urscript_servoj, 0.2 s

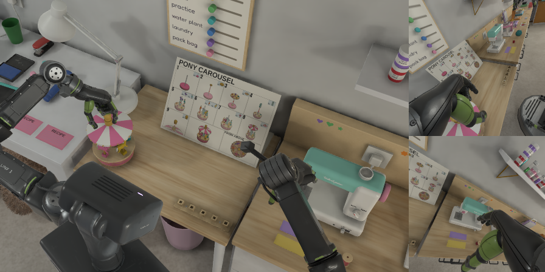R joints 109 38 -75 106 -103 97 -115, 484 -129 361, 0 0 -100, 100 0 0, 96, tips 15 -12 123, 21 106 124, 4 106 125, -13 107 122, -28 104 102. L joints 96 107 -78 103 125 -80 -17, 308 448 264, -14 -34 -93, -92 39 -1, 28, tips 15 -17 124, 15 -77 125, 6 -44 74, -10 -40 66, -22 -39 59. Torso joints 357. Base. Camera -112 -392 1329, 45 43 -78, 72 -70 3
servoj([1.9022, 0.6683, -1.3057, 1.8437, -1.7899, 1.6993, -2.0127]) # right
rq_move(0) # right
set_thumb([0.015, -0.012, 0.123]) # right
set_index([0.021, 0.106, 0.124]) # right
set_middle([0.004, 0.106, 0.125]) # right
set_ring([-0.013, 0.107, 0.122]) # right
set_little([-0.028, 0.104, 0.102]) # right
servoj([1.6672, 1.8684, -1.3554, 1.8019, 2.1827, -1.3994, -0.2983]) # left
rq_move(180) # left
set_thumb([0.015, -0.017, 0.124]) # left
set_index([0.015, -0.077, 0.125]) # left
set_middle([0.006, -0.044, 0.074]) # left
set_ring([-0.010, -0.040, 0.066]) # left
set_little([-0.022, -0.039, 0.059]) # left
set_torso([0.357])
set_base([0.000, 0.000, 0.0000])

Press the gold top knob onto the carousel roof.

halt
